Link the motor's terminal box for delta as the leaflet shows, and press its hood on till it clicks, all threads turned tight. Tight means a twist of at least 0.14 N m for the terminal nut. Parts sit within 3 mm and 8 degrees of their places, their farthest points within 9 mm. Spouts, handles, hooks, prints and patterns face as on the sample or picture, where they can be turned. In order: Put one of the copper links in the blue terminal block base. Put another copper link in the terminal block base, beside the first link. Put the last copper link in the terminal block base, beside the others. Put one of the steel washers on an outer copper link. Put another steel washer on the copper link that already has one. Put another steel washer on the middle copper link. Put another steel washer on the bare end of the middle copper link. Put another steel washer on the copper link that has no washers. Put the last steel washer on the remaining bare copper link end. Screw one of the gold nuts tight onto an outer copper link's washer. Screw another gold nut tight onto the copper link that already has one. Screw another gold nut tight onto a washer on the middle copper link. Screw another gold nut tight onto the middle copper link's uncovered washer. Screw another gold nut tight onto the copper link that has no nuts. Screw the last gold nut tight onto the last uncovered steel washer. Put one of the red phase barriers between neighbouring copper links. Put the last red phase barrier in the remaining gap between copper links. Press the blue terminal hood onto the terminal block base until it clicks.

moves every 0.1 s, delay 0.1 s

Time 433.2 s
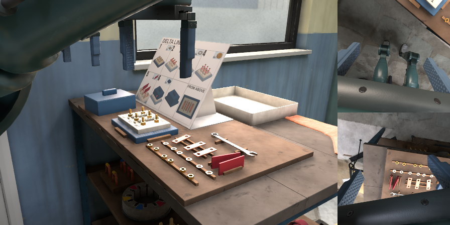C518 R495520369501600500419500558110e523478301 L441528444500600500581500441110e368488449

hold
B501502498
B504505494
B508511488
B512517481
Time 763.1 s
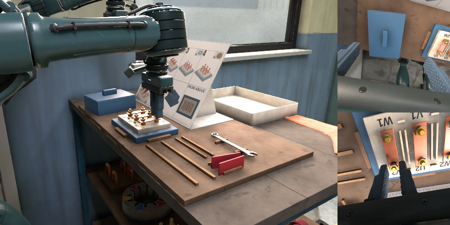C518 R491571462500600500431500572019e498506388 L452525526500600500553500415110e380492521

R500500500500482500500
hold
hold
R500500500500501500489
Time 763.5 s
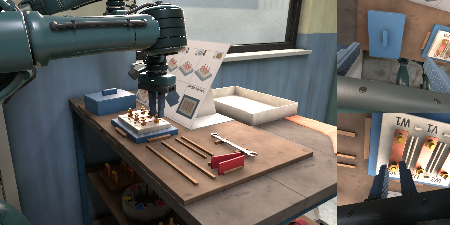C518 R491571462500600500416500555019e498505388 L452525526500600500553500415110e380492521

hold
hold
hold
hold
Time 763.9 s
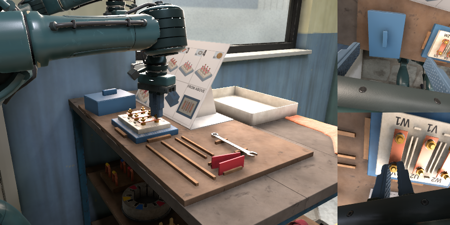C518 R490571462500600500417500555012e498505388 L452525526500600500553500415110e380492521

R500500500500500500495
R500500500500500500504
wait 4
R500500500500511500500
R500500500500524500500
R500500500500539500500
R500500500500549500500
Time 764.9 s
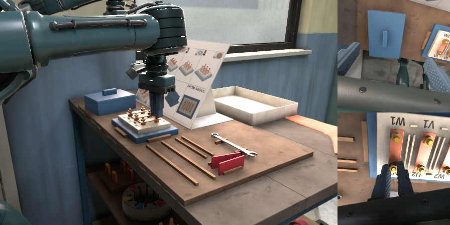C518 R491571462500600500432500573012e498505388 L452525526500600500553500415110e380492521

R500500500500553500500
R500500500500555500500
R500500500500555500500
R500500501500555500500
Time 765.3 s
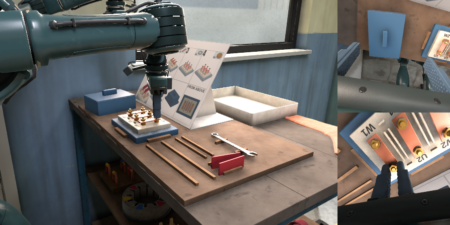C518 R491571462500600500502500600012e498504388 L452525526500600500553500415110e380492521

R500500501500556500500
R500500501500556500500
R500500501500556500500e498492503
R501500501500555500500
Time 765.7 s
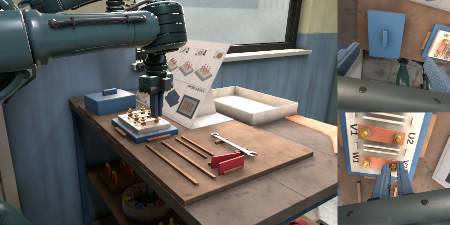C518 R490571462500600500574500567012e497502389 L452525526500600500553500415110e380492521

R501500501500555499500
R501500501500556499500
R501500501500557499500
R501500501500556499500
